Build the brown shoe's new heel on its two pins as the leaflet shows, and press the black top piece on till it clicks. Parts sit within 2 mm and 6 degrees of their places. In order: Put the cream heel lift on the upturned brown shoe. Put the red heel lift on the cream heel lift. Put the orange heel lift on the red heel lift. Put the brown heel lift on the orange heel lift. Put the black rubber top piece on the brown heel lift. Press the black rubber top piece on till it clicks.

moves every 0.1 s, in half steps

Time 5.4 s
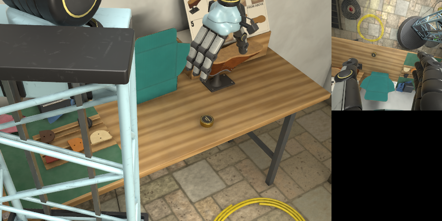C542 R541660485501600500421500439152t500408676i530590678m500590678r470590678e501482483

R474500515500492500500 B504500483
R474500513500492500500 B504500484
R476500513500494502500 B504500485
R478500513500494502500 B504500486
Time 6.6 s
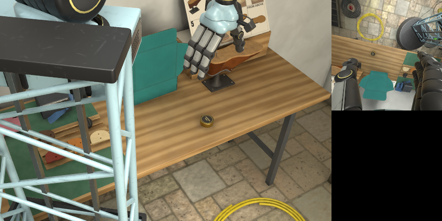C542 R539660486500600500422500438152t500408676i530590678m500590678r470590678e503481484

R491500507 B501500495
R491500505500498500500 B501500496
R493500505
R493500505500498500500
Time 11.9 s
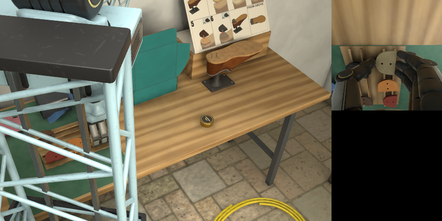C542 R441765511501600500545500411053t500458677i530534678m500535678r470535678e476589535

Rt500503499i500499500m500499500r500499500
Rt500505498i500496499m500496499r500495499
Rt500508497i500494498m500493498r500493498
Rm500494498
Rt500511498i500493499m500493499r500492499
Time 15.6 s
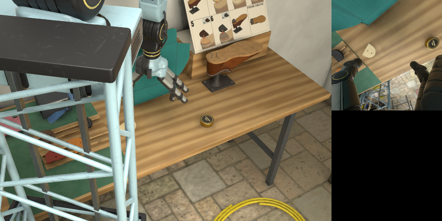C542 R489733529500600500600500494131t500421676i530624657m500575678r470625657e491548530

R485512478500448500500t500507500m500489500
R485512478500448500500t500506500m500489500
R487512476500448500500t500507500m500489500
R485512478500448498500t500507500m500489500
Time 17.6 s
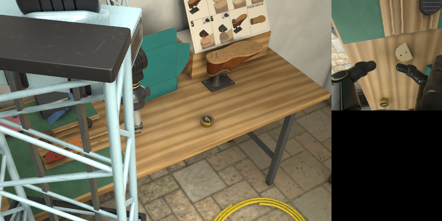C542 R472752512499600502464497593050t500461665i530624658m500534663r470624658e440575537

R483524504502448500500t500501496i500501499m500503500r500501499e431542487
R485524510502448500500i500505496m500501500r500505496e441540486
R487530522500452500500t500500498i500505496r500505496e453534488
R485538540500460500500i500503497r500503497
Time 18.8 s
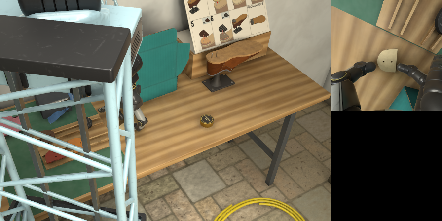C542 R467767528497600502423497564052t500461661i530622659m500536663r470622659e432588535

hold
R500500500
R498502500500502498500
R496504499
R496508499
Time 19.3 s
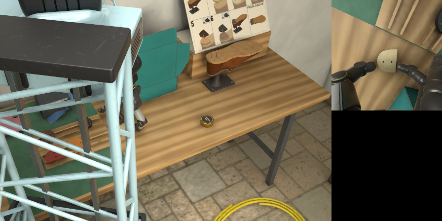C542 R467767528498600502424497565052t500461661i530622659m500536663r470622659e431589535

R498510500
R500512500
R500512500
R500512500
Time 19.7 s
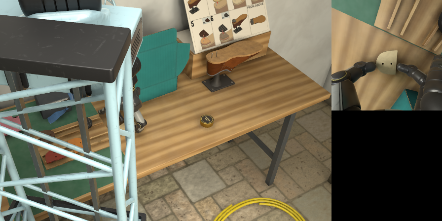C542 R466770528498600502424497565052t500461661i530622659m500536663r470622659e432591534

R500510500
hold
hold
R502500500498500500500t500501499i500503498m500499499r500503498
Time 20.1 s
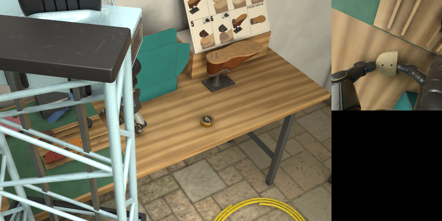C542 R466771528498600502424497565052t500461661i530622659m500536663r470622659e432592534

Rt500505497m500496497
R500502500m500495497
Rt500505498
Rt500498501m500501500
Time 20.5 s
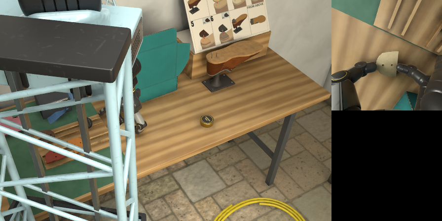C542 R466771528498600501424498565047t500464658i530624657m500534661r470624657e433592535

Rt500500501i500499501m500497499r500499501
Rt500503501i500493506m500493498r500493506
Rt500506499m500490496
Ri500492506r500492506
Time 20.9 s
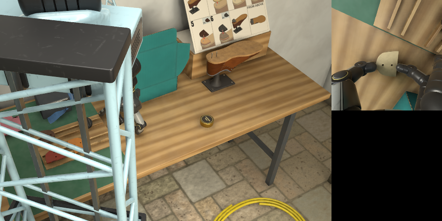C542 R466771528498600501424498565047t500463660i530620661m500534661r470620661e433592535

Rt500507496i500492506m500489496r500492506
Ri500492506r500492506
Ri500492505r500492505
Ri500492505r500492505
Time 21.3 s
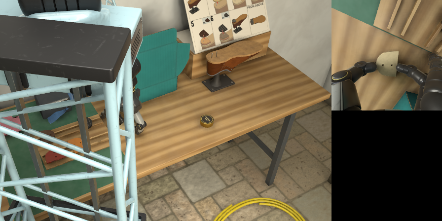C542 R466771528498600501424498565047t500463659i530612667m500534661r470612667e433592535

Ri500492505r500492505e516494504
R502502498i500492505r500492505e537492507
Ri500492505r500492505e549486508
Ri500492505r500492505e552490507
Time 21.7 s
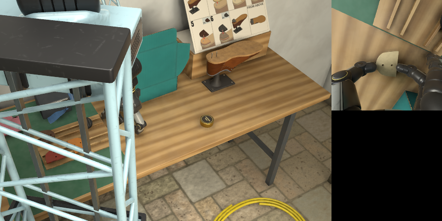C542 R466771528498600502424497565047t500463659i530606670m500534661r470606671e439590536

Ri500492505r500492505e546488506
Re548494504
Ri500493504r500495503e542492503
Ri500495503r500496502e542498502
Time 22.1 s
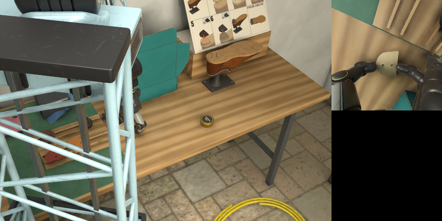C542 R466771528497600503424496565047t500463659i530604672m500534661r470604672e449589537

Re538498501
Re532500500
R502502498i500496502r500495503e526500499
Re522500499
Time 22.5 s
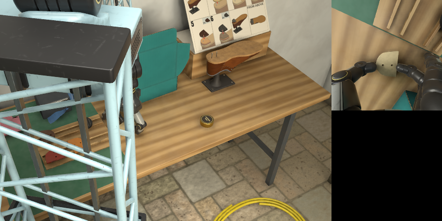C542 R466771528497600502424496565047t500463659i530604672m500534661r470604672e457587537

Re516498500
Ri500495502r500496502e514500500
R505498495e514496500
R512482485i500494503e510482501
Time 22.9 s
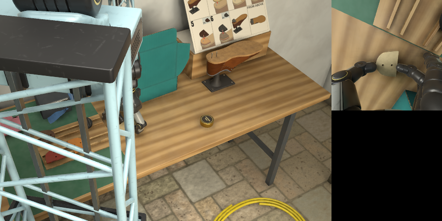C542 R467771528497600502424496565047t500463659i530602673m500534661r470603673e462587537

R528472467i500493503r500496502e514474502
R554470445498500498500e530476500
R580470428498506498500r500497501e559480496
R597468422498518500500
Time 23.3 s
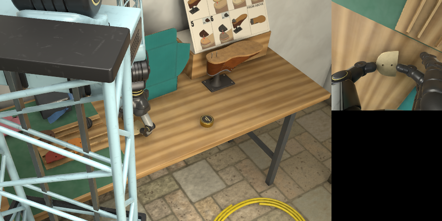C542 R475765519499600501424498565047t500463659i530595676m500534661r470599675e469582537

R604464429500532500500r500497501
R607460439500546500500r500497501e606468478
R607456456498554500500e592462476
R612450478498558500500
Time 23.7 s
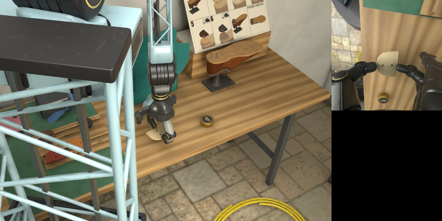C542 R500756504499600501449498586047t500463659i530595676m500534661r470595676e491575532

R612446505498560500500e589438467
R609442530500560500500e575432465
R599438559498562500500e585422455
R582442579498560500500e603424439
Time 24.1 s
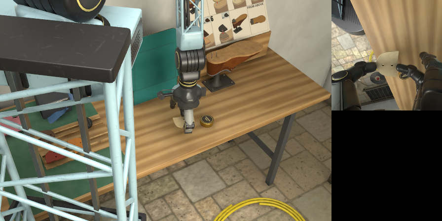C542 R522744510500600501492499600047t500463659i530595676m500534661r470595676e511560524

R569452588500556500500e600440432
R557452602500558500500e587456435
R544454613500558502500e568472446
R540454626500564500500e543480463
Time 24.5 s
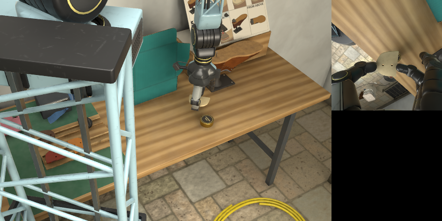C542 R535734530500600500534499594047t500463659i530595676m500534661r470595676e529551511

R534458627500562502500
R522466622502560500500
R516466627502558500500
R508470626502554500500
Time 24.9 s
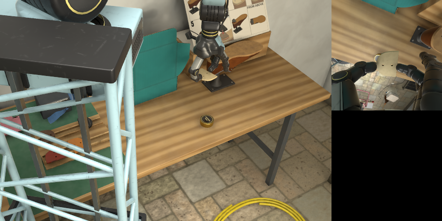C542 R541726557500600500572500569047t500463659i530595676m500534661r470595676e529551511

R508474622502546500500
R506480608502530500500
R502486589500516498500
R498494562500506498500e482528516
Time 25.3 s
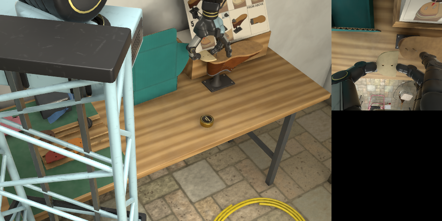C542 R542721580500600500587500549047t500463659i530595676m500534661r470595676e522558517

R499500540
R500502516502500500500
R499502504
hold
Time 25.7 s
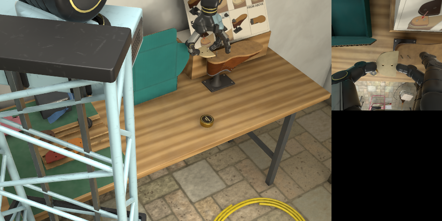C542 R542721586500600500588500548047t500463659i530595676m500534661r470595676e522561518

hold
hold
hold
hold
R517498512500502498500
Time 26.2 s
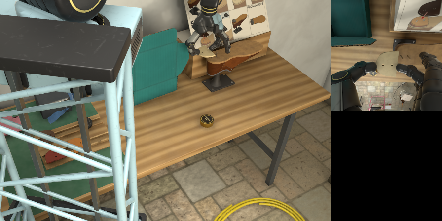C542 R542721586500600501588500548047t500463659i530595676m500534661r470595676e522561518

R535500527
R550502537502500498500
R552508537502500498500
R537514529503500496500
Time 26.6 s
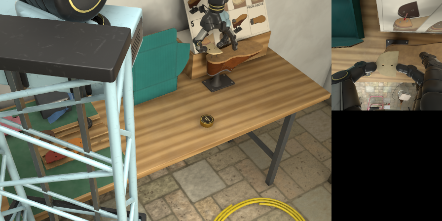C542 R551722593501600501588498547047t500463659i530595676m500534661r470595676e523569517

R518520515
R505514507
hold
hold
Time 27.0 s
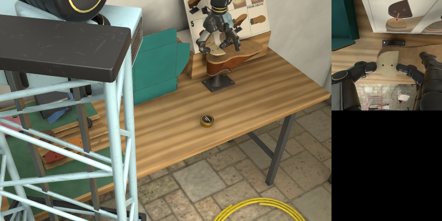C542 R553725595502600502588497548047t500463659i530595676m500534661r470595676e523574517

hold
hold
hold
R500502500
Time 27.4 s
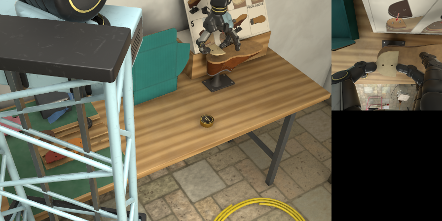C542 R553725595503600502588497548047t500463659i530595676m500534661r470595676e523573517

R500506500
R498510500
R498510500
R500510500
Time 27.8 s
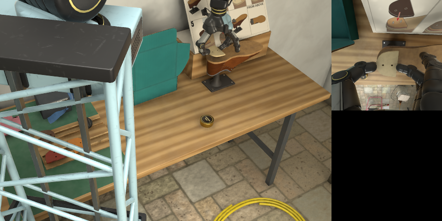C542 R553727595503600502588497548047t500463659i530595676m500534661r470595676e522575518

R500508500
R500508500
R500508500
R500508500
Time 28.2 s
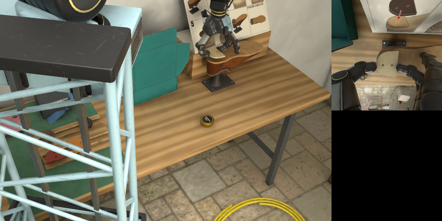C542 R553729595502600502588497548047t500463659i530595676m500534661r470595676e522577518

R500508500
R500510500
R500510500
R500508500
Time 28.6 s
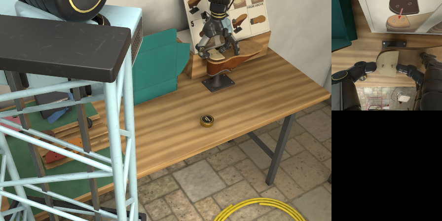C542 R553731595502600502588497548047t500463659i530595676m500534661r470595676e522580518

hold
hold
hold
R500498500t500505498m500492497
Rt500502499m500497499
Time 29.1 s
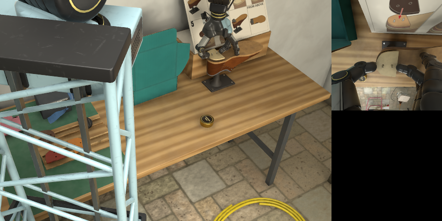C542 R553731595503600502588497548047t500463659i530595676m500534661r470595676e522580518

Rt500500501m500501500
Rt500499501
Rt500499502m500502500
Rt500497504i500505497m500504503r500505497
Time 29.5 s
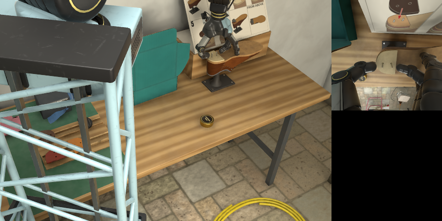C542 R553731595503600502588497548049t500462660i530595676m500535661r470595676e522580518

R498496498t500498503i500517491m500503504r500516492
R496482497t500499501i500520489r500517491
R493466495i500517489r500520487
R482456485i500514490r500515489
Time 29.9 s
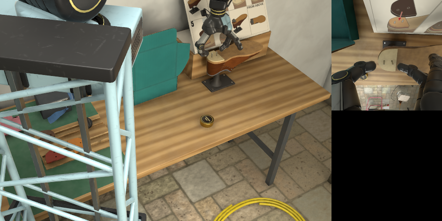C542 R553727595503600502588497548053t500461662i530613666m500538664r470612667e522575518

R467456475i500511492r500512491
R458468470r500507494
R456480470i500503497r500503497e496450499
R465490475i500501499e496466499
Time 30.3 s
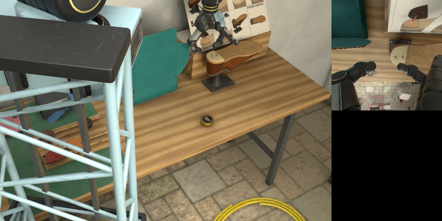C542 R543720588503600502588496548053t500461662i530622660m500537664r470621660e521561518

R476494481i500503497
R487496490r500503497
Rr500503497
R500500500r500503497
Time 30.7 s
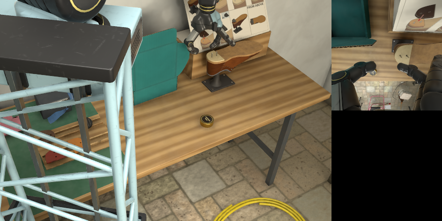C542 R541719586503600502588497547053t500461661i530622659m500537664r470619662e520557519

Rr500503497
Rt500499501r500505496
Rt500493507i500499501m500507505r500501499
Rt500477514i500488509m500523513r500491506
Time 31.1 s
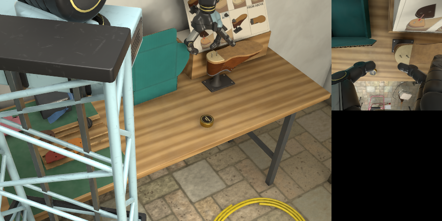C542 R541719586503600502588497547060t500457665i530621660m500541667r470618663e520557519

Rt500461515i500476515m500538514r500484511
Rt500458509i500476515m500543508r500480512
Rt500470503i500479510m500527502r500487506
Rr500495502
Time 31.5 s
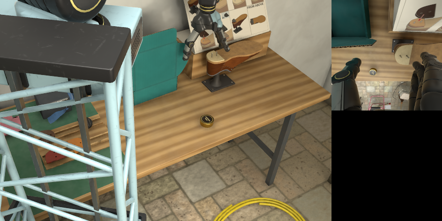C542 R541719586503600502588497547149t500414677i530595676m500586679r470591680e520558519

Rt500492498m500506499r500501498
Rt500495498i500498501r500505496
R498496498t500498499i500497501m500499500r500500498
R490484487t500503499i500493500m500493500r500497497
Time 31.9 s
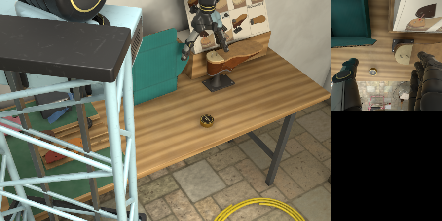C542 R541719586503600502588497547152t500410676i530590678m500588678r470589681e520557518

R478474471t500507499i500490500m500489500r500492497
R455472446500506500500t500510500i500490500m500489500r500492498
R432480422500514500500t500510500i500490500m500489500r500493499
R417488412498522500500t500509500i500490500m500489500r500492500
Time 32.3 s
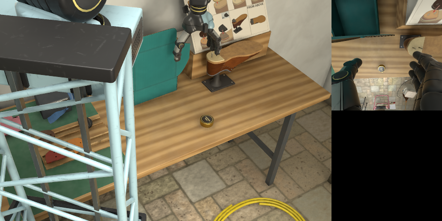C542 R530714573503600503591496541130t500421676i530576678m500574678r470578679e515544519

R411496410498530502500t500507500i500489500m500489500r500490500
R407504411498534502500t500506500i500489500m500489500r500489500
R407510411498536502500t500506500i500488500m500489500r500489500
R402512415498536502500t500507500i500488500m500489500r500489500
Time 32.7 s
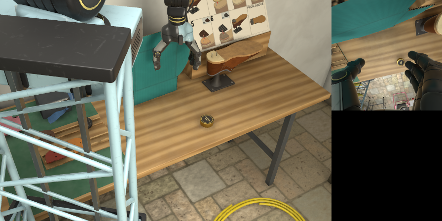C542 R510715554502600502599497516109t500428676i530563678m500561678r470565678e500534523

R400514416498538502500t500508500i500495500m500495500r500489500
R400518420498538502500t500509500i500495500m500496500r500496500
R401522422498536500500t500509500i500496500r500496500
R399526424498536500500t500510500r500497500
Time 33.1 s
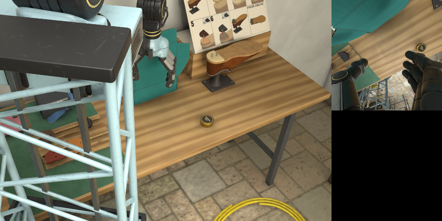C542 R488719536502600500599498488096t500437676i530556678m500556678r470558678e484534529

R397526424498536502500t500500499i500498500m500498500r500498500
R397528426500536502500t500499499m500499500r500500499
R398530428500536502500t500501500r500498500e435536520
R396532432500538502500t500501500r500500499e433542519
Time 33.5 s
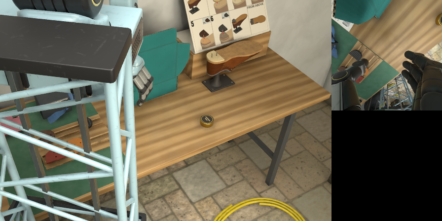C542 R466725521501600500592499461093t500438676i530555678m500555678r470556678e470540533

R392536433500538500500t500506500i500497500m500498500r500498500e439548518
R396538434498536500500t500502500i500499500m500500499r500499500e448554515
R396540434500536502500t500502500m500499500r500499500e454558514
R395540438500536502500t500502500i500501500m500501500e454568510
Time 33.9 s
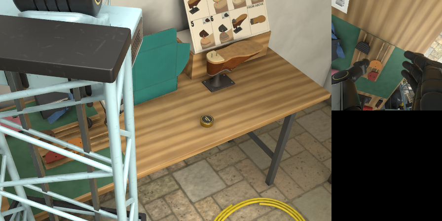C542 R443733507501600499577499437090t500441676i530554678m500554678r470555678e458552537

R395544440500536502500e457574508
R394548444500536502500e459578507
R396552446500536502500
R400556449502530500500
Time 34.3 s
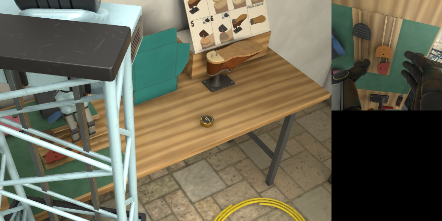C542 R421744495500600499558499418089t500443676i530554678m500555678r470555678e448568538

R406560451502524500500
R420558461502514502500
R441554472500506502500
R466546483e469552490
